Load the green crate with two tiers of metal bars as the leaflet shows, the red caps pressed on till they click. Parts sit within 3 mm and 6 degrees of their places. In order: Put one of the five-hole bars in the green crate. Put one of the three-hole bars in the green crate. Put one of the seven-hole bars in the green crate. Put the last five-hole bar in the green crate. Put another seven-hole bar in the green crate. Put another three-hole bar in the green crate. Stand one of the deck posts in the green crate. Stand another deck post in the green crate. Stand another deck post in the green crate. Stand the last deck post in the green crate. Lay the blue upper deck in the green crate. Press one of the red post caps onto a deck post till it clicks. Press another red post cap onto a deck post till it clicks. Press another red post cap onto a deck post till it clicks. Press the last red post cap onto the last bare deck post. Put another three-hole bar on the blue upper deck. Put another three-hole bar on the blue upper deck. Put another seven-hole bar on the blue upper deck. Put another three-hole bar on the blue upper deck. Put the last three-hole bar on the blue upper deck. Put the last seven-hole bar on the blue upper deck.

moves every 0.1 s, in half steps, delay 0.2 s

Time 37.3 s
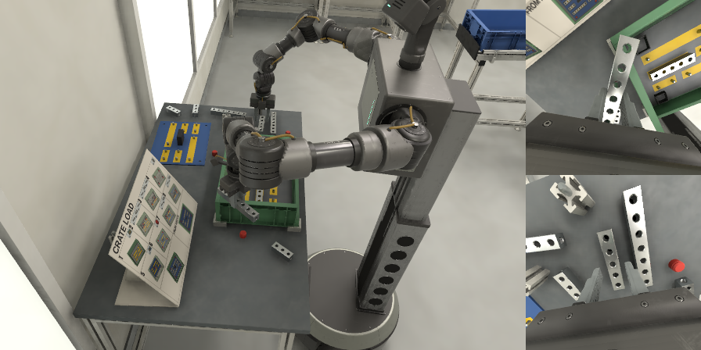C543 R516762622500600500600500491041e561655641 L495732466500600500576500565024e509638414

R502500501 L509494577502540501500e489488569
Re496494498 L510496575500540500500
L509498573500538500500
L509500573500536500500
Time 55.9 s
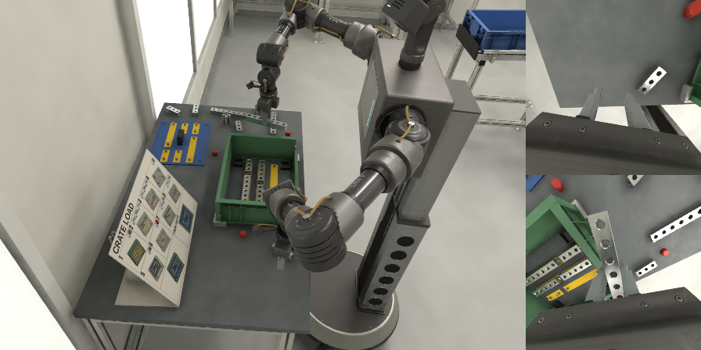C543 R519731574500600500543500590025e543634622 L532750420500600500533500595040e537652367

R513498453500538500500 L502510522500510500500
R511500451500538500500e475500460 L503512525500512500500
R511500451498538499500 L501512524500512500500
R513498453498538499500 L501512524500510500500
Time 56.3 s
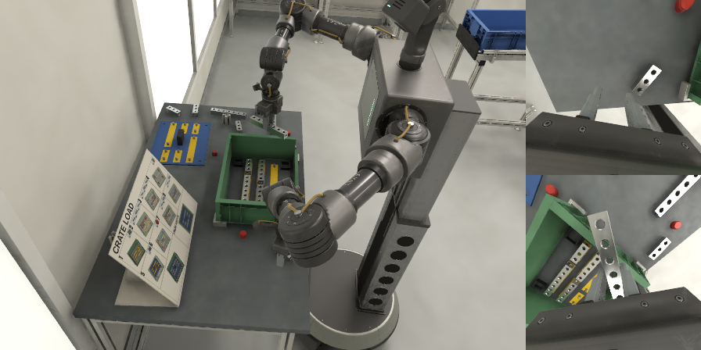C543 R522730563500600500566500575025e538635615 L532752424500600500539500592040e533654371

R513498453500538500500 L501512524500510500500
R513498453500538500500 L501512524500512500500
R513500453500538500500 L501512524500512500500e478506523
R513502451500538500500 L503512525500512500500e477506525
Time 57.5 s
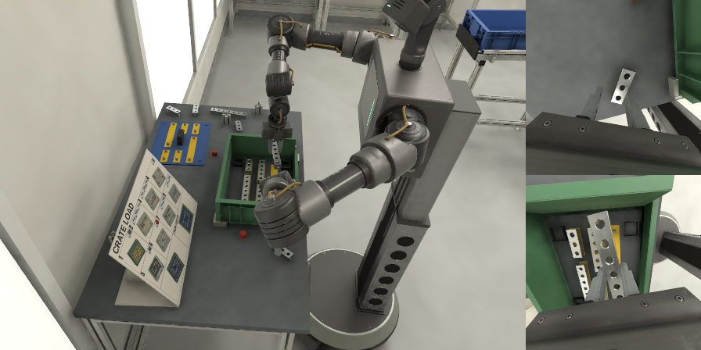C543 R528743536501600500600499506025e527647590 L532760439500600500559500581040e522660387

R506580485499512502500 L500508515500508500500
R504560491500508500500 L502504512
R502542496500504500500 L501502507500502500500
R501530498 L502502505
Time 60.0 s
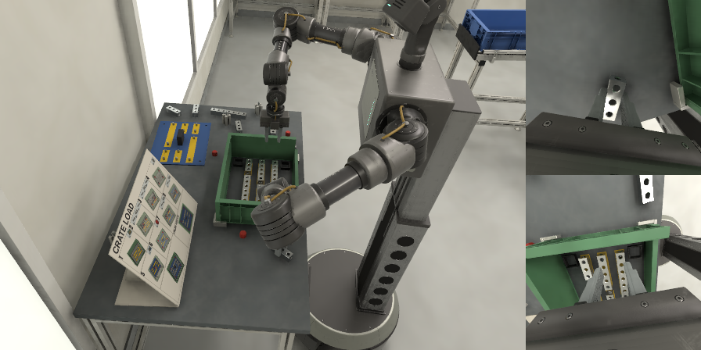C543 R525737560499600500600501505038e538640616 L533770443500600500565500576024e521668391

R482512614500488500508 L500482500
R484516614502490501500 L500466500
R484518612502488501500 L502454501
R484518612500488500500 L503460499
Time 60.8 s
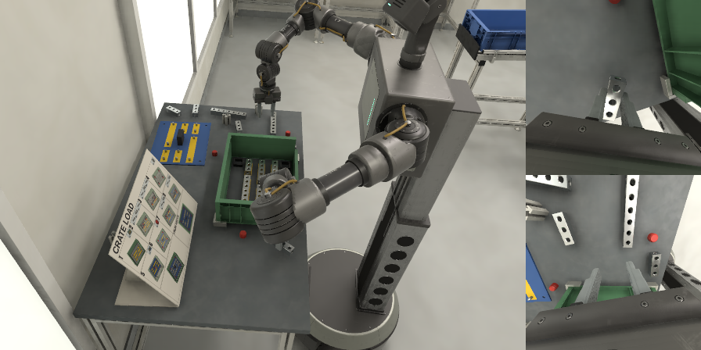C543 R519742608501600499598500522046e560641641 L533760443500600500565500576024e520661390

R483518612499490502500
R484520612502488501500e516522513
R482522607502488501500e506528507
R486528592502492501500e501526498
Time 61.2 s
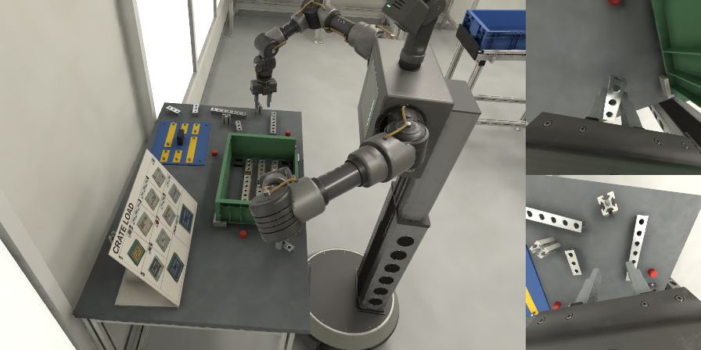C543 R515746631500600499596500529046e565644644 L533760443500600500565500576024e519661390

R490530572502494501500e493526495
R494524547502494501500e493524495
R496516526e497522497
R495506511
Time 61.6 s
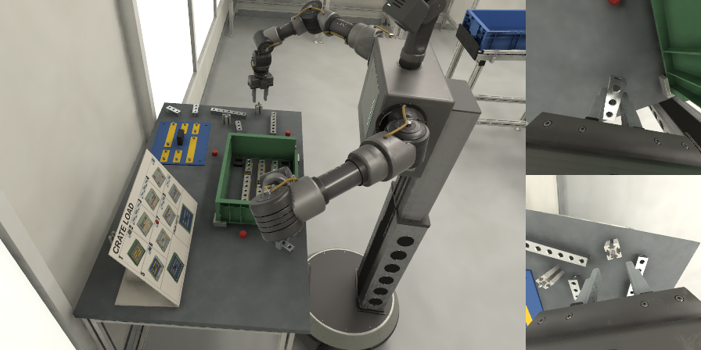C543 R513751648500600500594500535046e565648644 L533760443500600500565500576024e519661390

hold
hold
hold
L500490504498502499500
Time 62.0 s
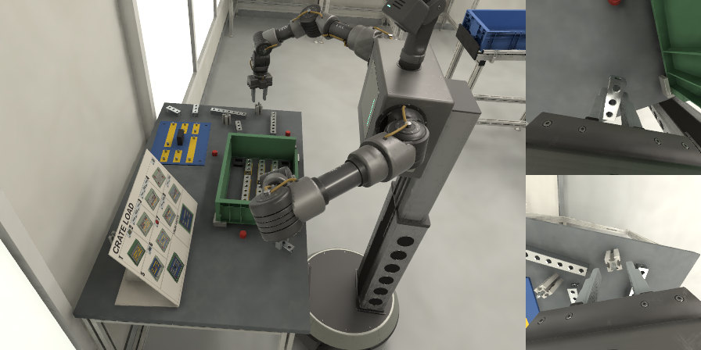C543 R512753652500600500593500536046e564651644 L533760443500600500565500576024e519661390

L500480511498504499500
L498462521500508500500
L497444529500514500500
L495424539500520500500e472438543
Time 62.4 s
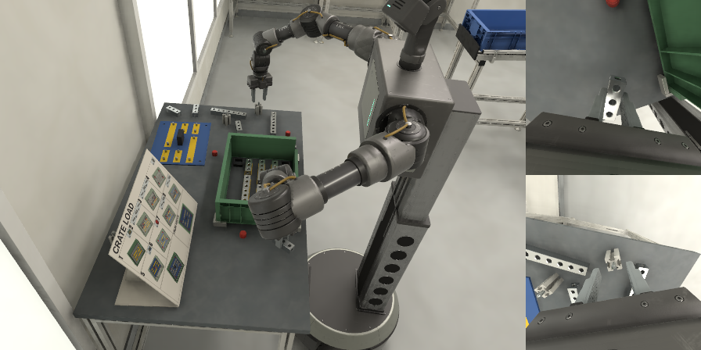C543 R512753652500600500593500536046e564651644 L533757444500600500566500575024e517658393

L494414547500524500500e470426553
L494418552500524500500e475428557
L494430552498526499500
L494450558498530499500
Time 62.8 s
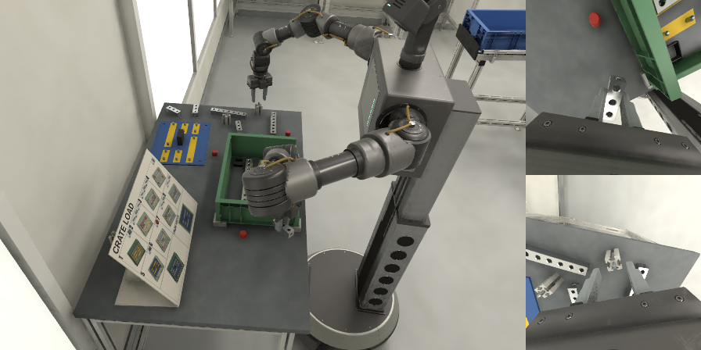C543 R512753651500600500593500536046e564651644 L531741453500600500577500564024e512645403

L492468566500534500500
L491484570501534498500
L489492573501536498500
L492498577502538501500
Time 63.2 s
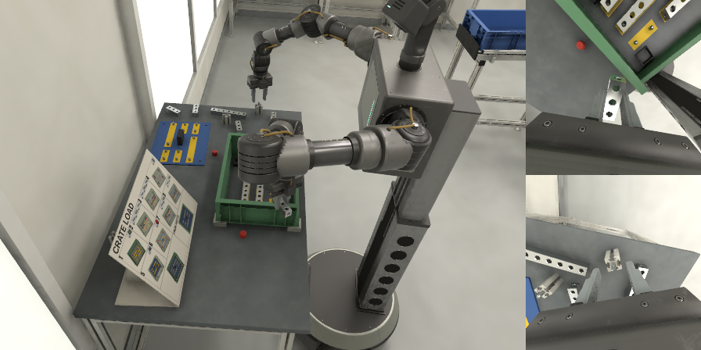C543 R512753652500600500593500536046e564651644 L530732466500600499589500545024e508638417

R502500501 L492500577502538501500
L492508568502534501500e495500571
L494518558500528500500e495506561
L494536545500524500500
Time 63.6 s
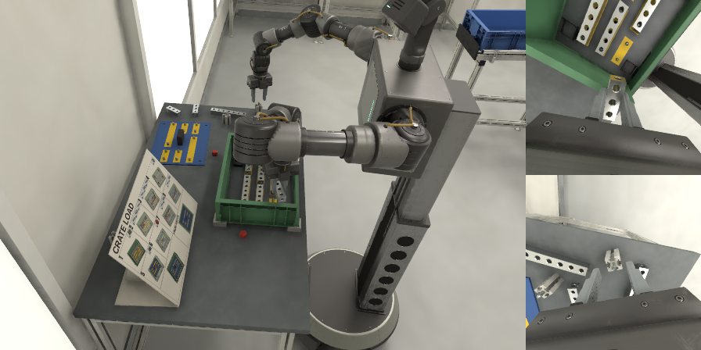C543 R512753652500600500593500536046e564651644 L529732480500600500597500523024e506638429

L496556537500520500500
L496578531502516501500
L498594527502514501500
L498594521501510503500
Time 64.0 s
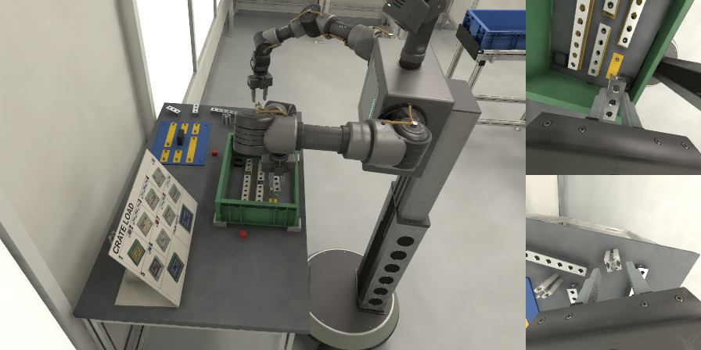C543 R513753652500600500593500536046e564651644 L527741491501600499600499503024e506647442

L498580516501508503500
L499562508
L500542504500502500500
L500530500e503516508
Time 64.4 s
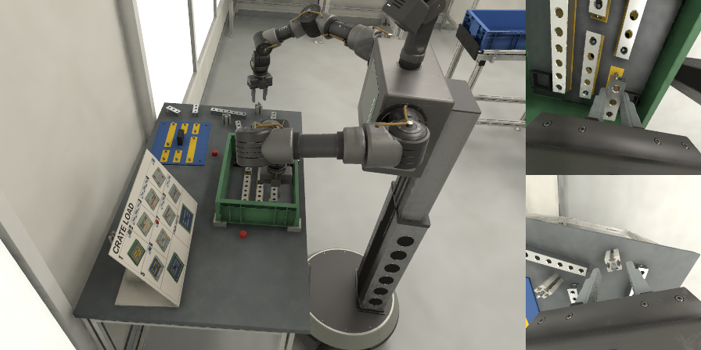C543 R513753652500600500593500536046e564651644 L527760495500600500600500495024e507662446

L501524498
L501518498
L501514498
L501510498
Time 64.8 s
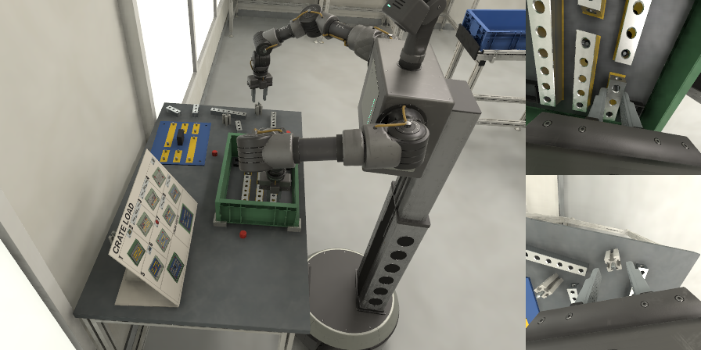C543 R513753652500600500593500536046e564651644 L527766496500600500600500495024e508665447

hold
L500502500
hold
L500500500
hold
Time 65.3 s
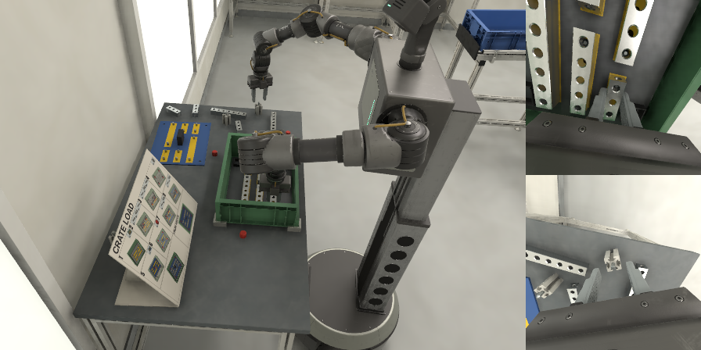C543 R513753652500600500593500536046e564651644 L527767496500600500600500495024e508666447

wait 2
R501508498 L500500500500500500514
R501520498 L500498500500500500511
R500536500 L501492498
R500546500 L499480497
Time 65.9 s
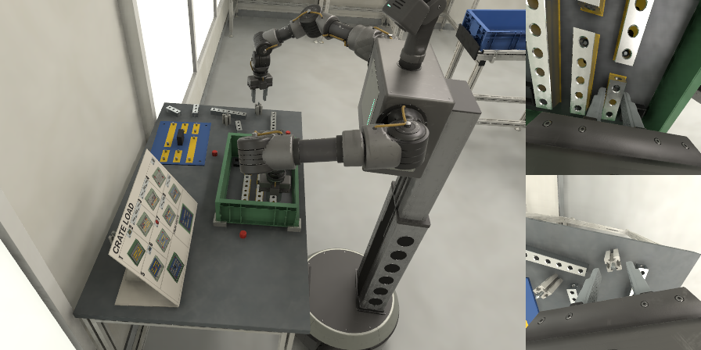C543 R513755651500600500593500536046e564652643 L527767496500600500600500495038e508666447

R503542499 L497460492
R501528498500500500460 L497438486
R500512500500500500460 L493420474
R500502500499500502460 L491410459500502500500e490424455
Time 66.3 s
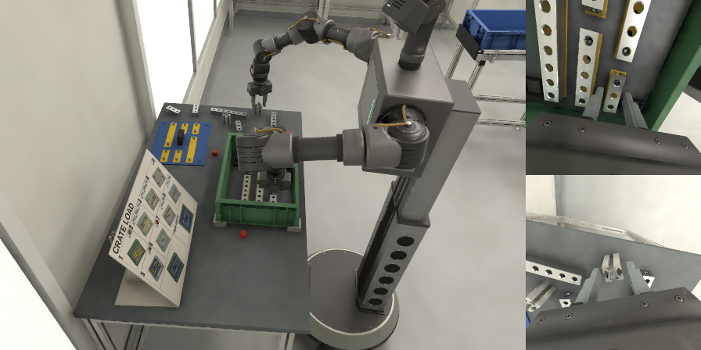C543 R513763652500600500593500536046e563657642 L526761495500600500600500495035e507663446

L487410447e494418441
R501498498500500500468 L486418438
L485440436
L482462432
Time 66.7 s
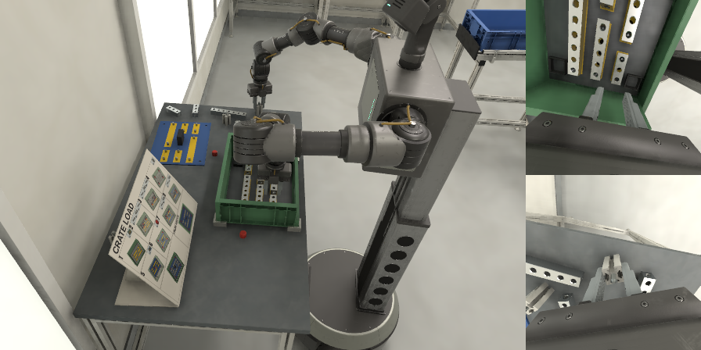C543 R513764652500600500593500536029e562658641 L524741484500600500600500494035e506644433

L479484418
R500498500 L477500402500502500500
R500490500 L475508392
R501480498 L474512390e539502393
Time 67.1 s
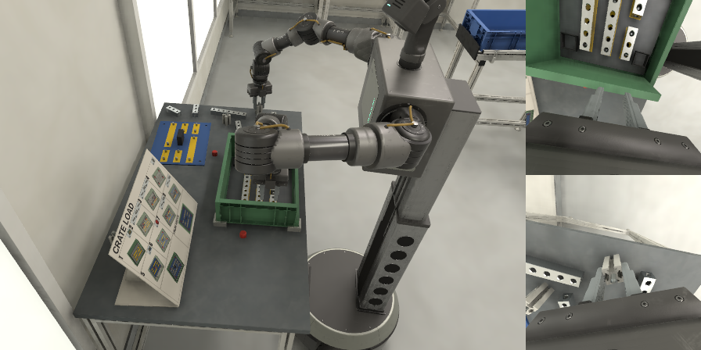C543 R513764652500600500593500536029e562658641 L519736467500600500600500494035e509640414

R501464498 L474514390e546500393
R502454501 L474514390500502500511e552500400
R500460500 L474512390e556502404
R502474501 L473512392
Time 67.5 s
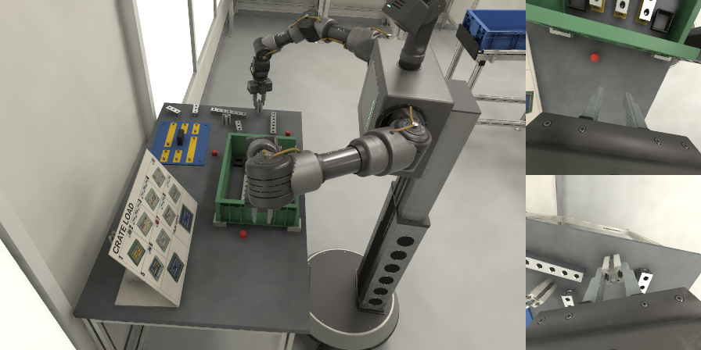C543 R513757651500600500593500536029e564653643 L513739444500600500600500493035e518640391

R500486500 L472514389
L474514390498502499500
L473512392
L473512392499502502500
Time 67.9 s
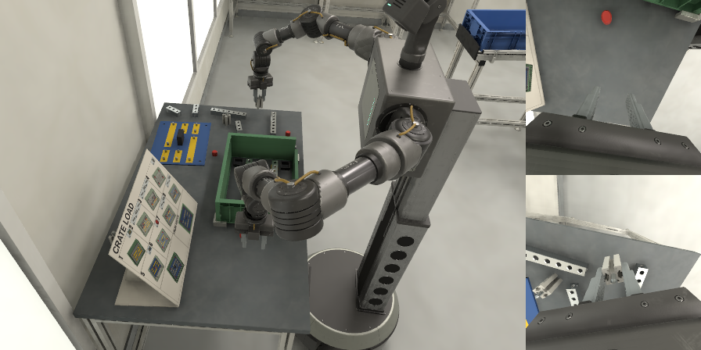C543 R513754651500600500593500536029e565651644 L507742421501600500600499492046e530642373

R500500500 L474514390
L474514390
L473514392
L475512397500502500500
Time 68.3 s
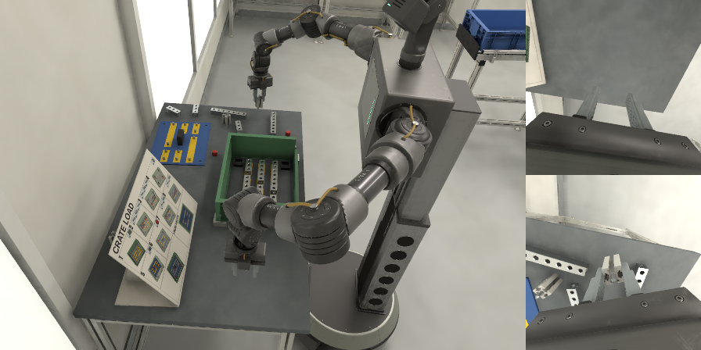C543 R513754651500600500593500536029e564651644 L501745398500600500600500491046e541644363

L478510411
L482508428
L488506450497500501500
L493502469
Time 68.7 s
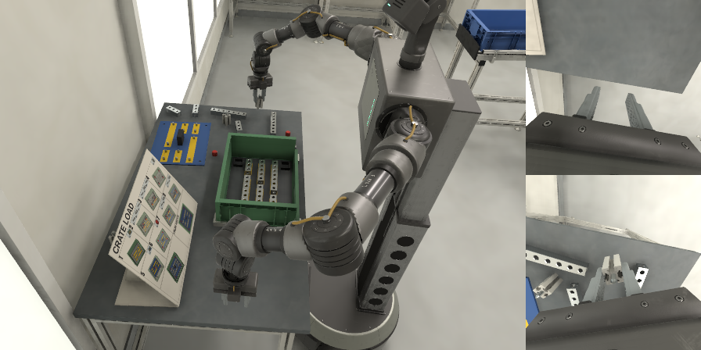C543 R513754651500600500593500536029e564651644 L496747379500600501599500490046e545646360

L497500486
hold
L500500500
hold
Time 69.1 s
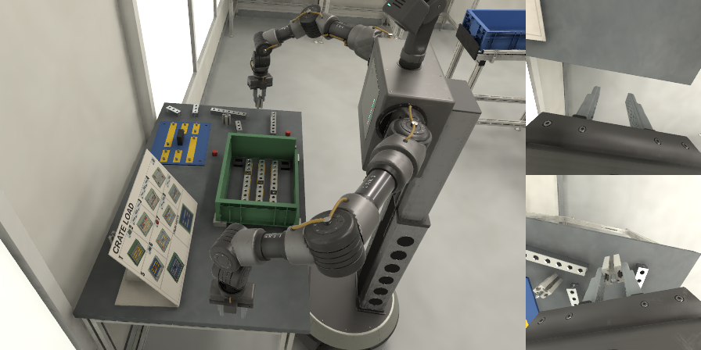C543 R513754651500600500593500536029e564651644 L495747375500600500599500490046e546646360

R501498498
R504496491500496500500
R506492481500492500500
R511486461500488500500
R518480440500482500500
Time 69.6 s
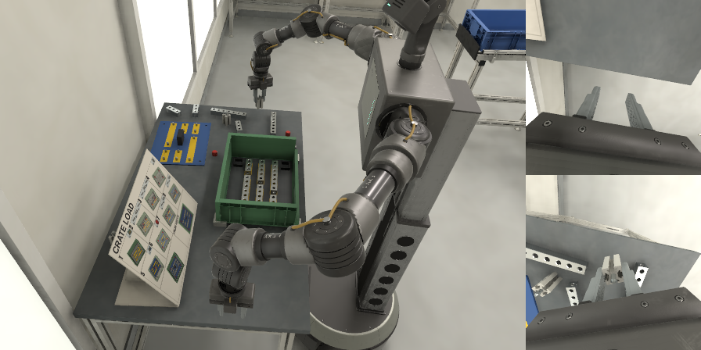C543 R513753650500600500593500538029e565651644 L495747375500600500599500490046e545646360

R524472421500474500500
R529466408500470500500
R532464401500468500500e504472502 Le501500498
R532464396498466499500e493470495
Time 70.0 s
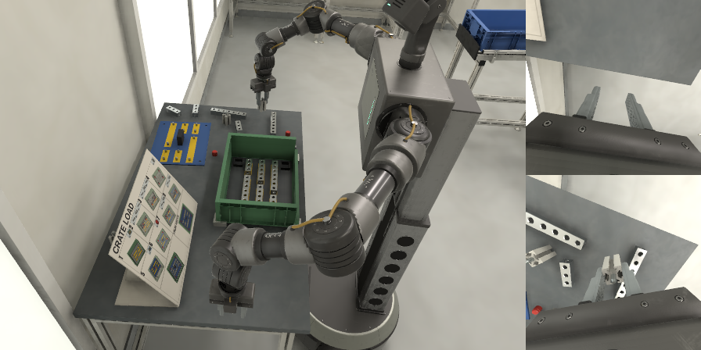C543 R518747634500600500584500554029e568646646 L495747375500600500599500490046e545646360

R530464395499466497500
R530462395499466497500
R532464396498466499500
R532464396498466499500
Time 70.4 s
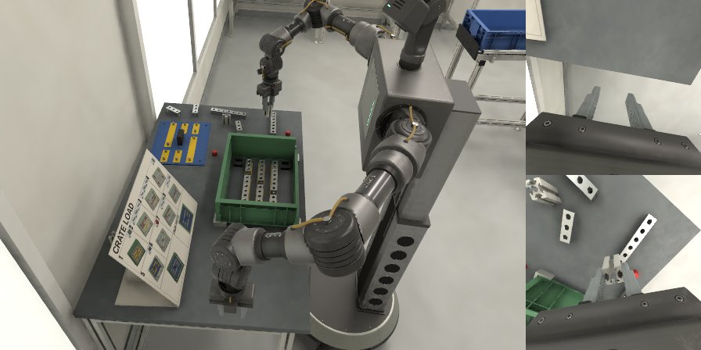C543 R524740612500600500568500573029e566641644 L495747375500600500599500490046e545646360

R532464394500466500500
R532464394501466498500e447472455
R530466394499466497500e442468442
R530468395499466497500e439474432
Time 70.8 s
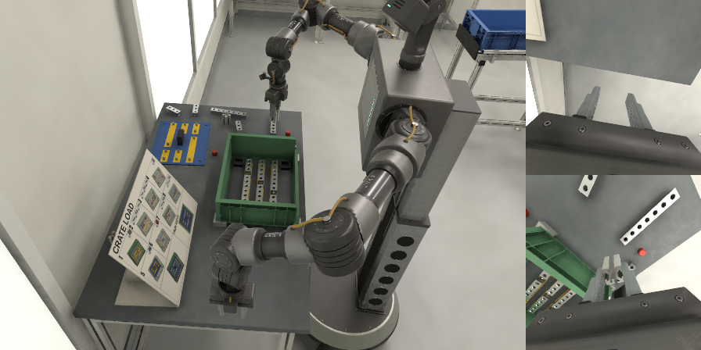C543 R530732590499600500548500588029e557636637 L496747375500600500599500490046e545646360

R530472394500466500500e436480424
R530478400500466500500e438484419
R527492412498470499500e446492420
R521506428498476499500
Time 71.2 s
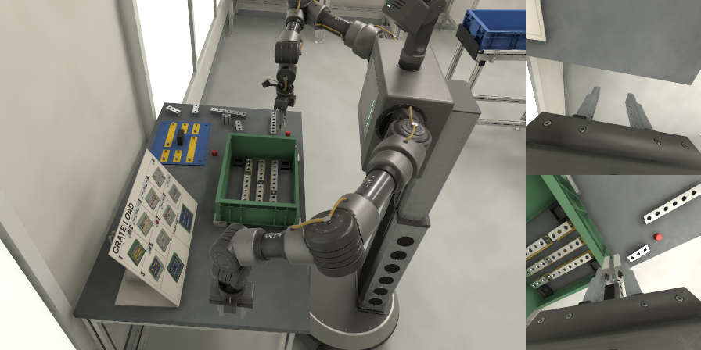C543 R536726568499600501525500597029e544631622 L495747375500600500599500490046e545645360

R515526448498484499500
R513546462500488500500
R509572471500490500500
R507592477500492500500
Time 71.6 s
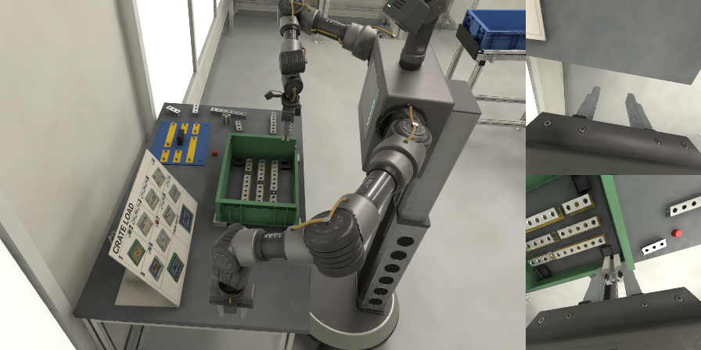C543 R540731556500600500512500599029e535636610 L495747374500600500599500490046e545646360

R506598481500494500500
R504588484499494502500
R504568491
R504548495e501538492
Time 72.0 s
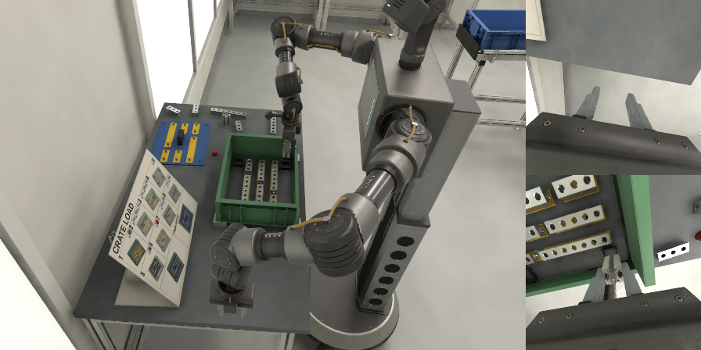C543 R541751551500600500506500600029e533654604 L495747375500600500599500490046e545646360

R501534498e500522494
R500526500500500500500
R500520500
R500516500 L500500500
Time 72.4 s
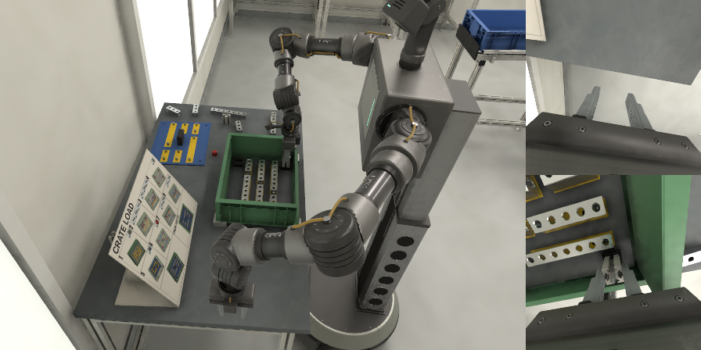C543 R541759551500600500506500600029e533660603 L495747375500600500599500490046e545646360

R500510500
hold
hold
R500500500
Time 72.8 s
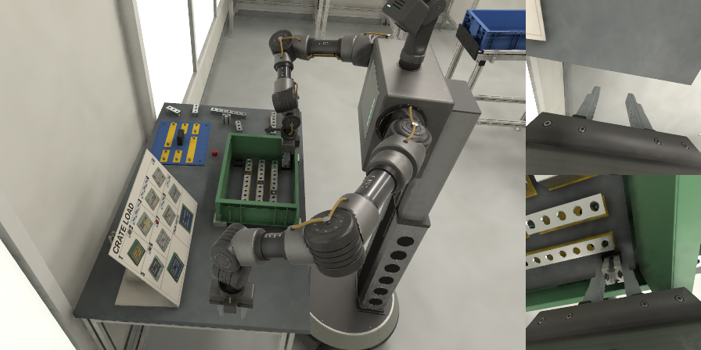C543 R541761551500600500506500600029e533662603 L495747374500600500599500490046e545646360

hold
hold
hold
R500500500500500500514
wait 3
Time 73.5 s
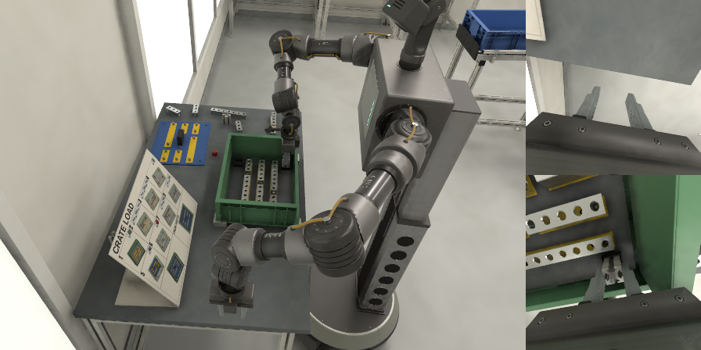C543 R541761551500600500506500600036e533662603 L495747375500600500599500490046e545646360

R502496501 L500498500
R501488503 L500494500
R500474504 L501492498
R502452505 L503490499500498500500
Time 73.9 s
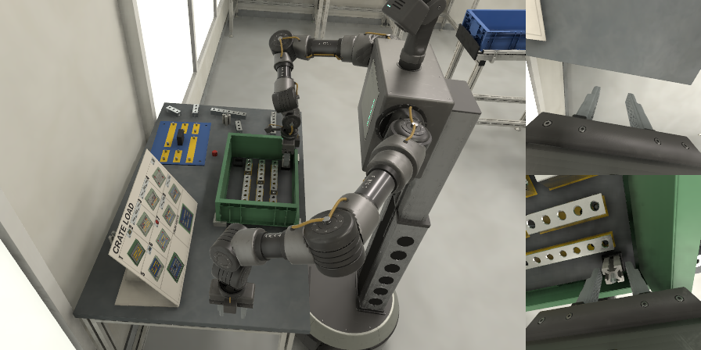C543 R541760551500600500506500600043e533661603 L495747374500600500599500490046e545645360

R503430508 L503486499
R504412512500498500500 L502480496500496500500
R504410517 L502474496500494500500
R505422524e512428524 L503470497500494500500
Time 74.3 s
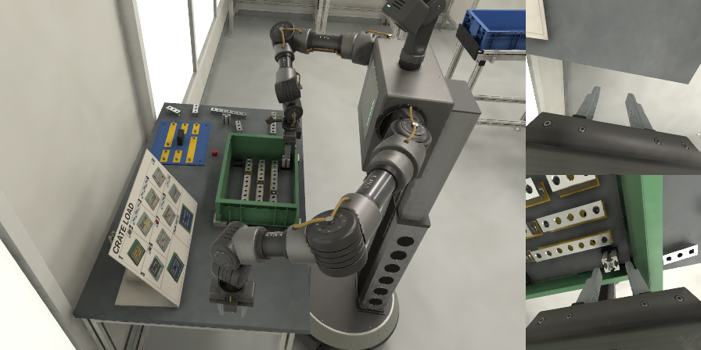C543 R542747552500600500505500600043e533650606 L496744374500600500600500491046e547644359

R508444533501498498500e518442531 L503468497500494500500
R512466546501496498500 L502460494500494500500
R516486563500494500500 L503456493500492500500
R520502584500492500500 L502452494500492500500
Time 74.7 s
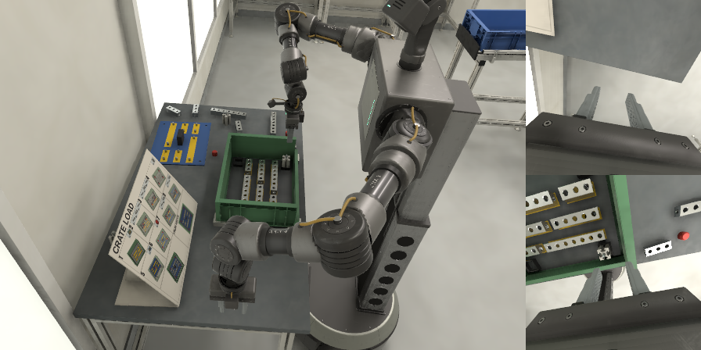C543 R543734559500600500503500600043e537638613 L496737373500600500600500496046e549642358

R524512600500490500500 L504450495500492500500
R525516609500490500500 L504450495500492500500
R526518610500492500503 L505450493500490500500
R526518610500492500500e607508591 L503450493500490500500
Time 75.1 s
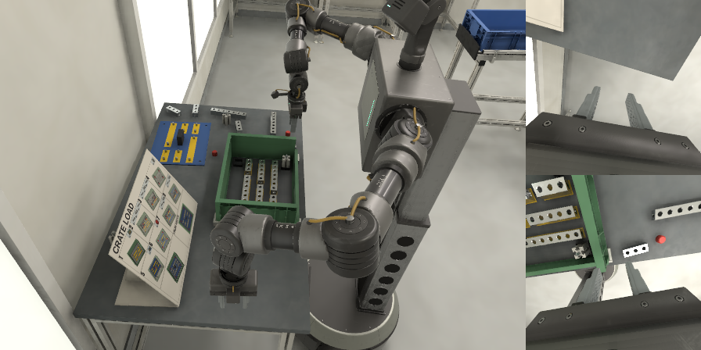C543 R548735579500600500497500600043e552640633 L497727371500600500600500502046e552639356

R525518608500490500500e612508580 L504452491501492498500
R523516607502490501500 L503452493501492498500e504472502
R526518610502492501500 L503452493498492499500e509468499
R526516612500492500500 L505452493498492499500e506466502
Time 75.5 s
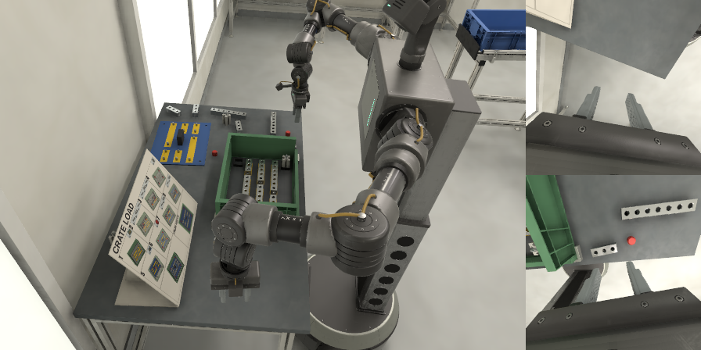C543 R553739599500600499491500600046e570642647 L497718370500600501600500508046e554637355

R526516610500490500500 L505458493500492500500e506468502
R526518610502490501500 L502462494500492500500e506472502
R525518608502490501500 L502470494500494500500e503476503
R524516605500490500500 L502474494501496498500e502474505
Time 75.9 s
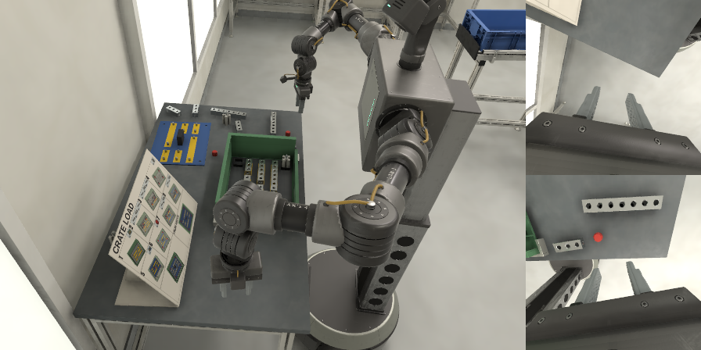C543 R560743625500600500484500599046e601645659 L498707368500600500599500515046e556628355

R522514600500492500500 L500476496500496500500e502474505
R520514588503492499500 L501480498
R516512567503494499500 L501486498498498499500
R510506545502496501500 L501492498
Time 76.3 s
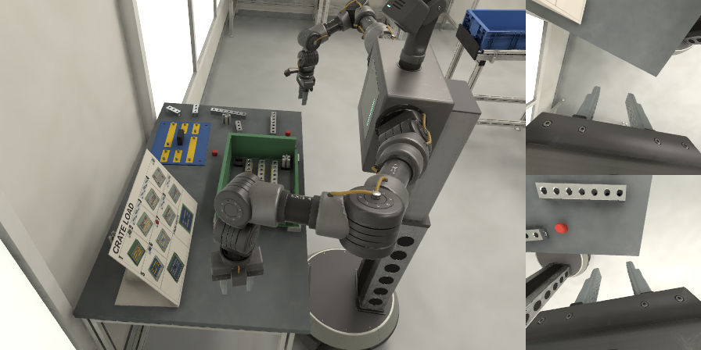C543 R565746646500600499478501597046e615647661 L498702368500600500598500517046e557624356

R504502523 L499494497500498500500
R501500509
hold
hold
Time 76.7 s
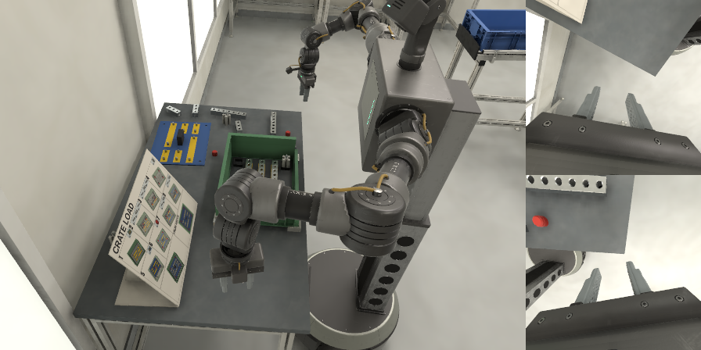C543 R566747652500600500476500597046e618648661 L498700367500600500598500519046e557623356

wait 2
R498500499
R496502498
hold
R500500500
